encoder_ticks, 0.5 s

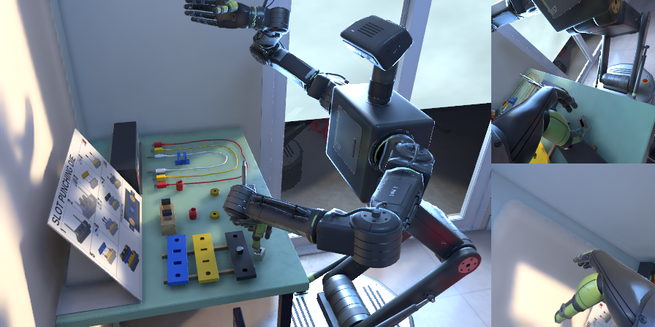R joints 115 53 -60 123 -144 89 -24, 468 -205 565, 85 51 17, 51 -86 2, 96, tips 15 -12 123, 21 106 124, 4 106 125, -13 107 122, -28 104 102. L joints 98 52 -103 101 130 -74 -82, 389 173 53, 0 -1 -100, 53 85 -1, 41, tips 15 -19 124, 24 -76 125, 6 -75 125, -10 -40 66, -21 -40 59. Torso joints 305. Camera 608 1001 815, -18 -83 -52, -98 21 0
3362,2646,1360,3442,410,3056,1775,96,15,-12,123,21,106,124,4,106,125,-13,107,122,-28,104,102,3160,2643,874,3202,3533,1209,1116,41,15,-19,124,24,-76,125,6,-75,125,-10,-40,66,-21,-40,59,305

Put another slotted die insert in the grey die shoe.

3362,2646,1360,3442,410,3056,1775,96,15,-12,123,21,106,124,4,106,125,-13,107,122,-28,104,102,3164,2644,877,3204,3535,1207,1125,44,15,-17,124,24,-77,125,7,-77,125,-10,-40,66,-21,-39,60,305
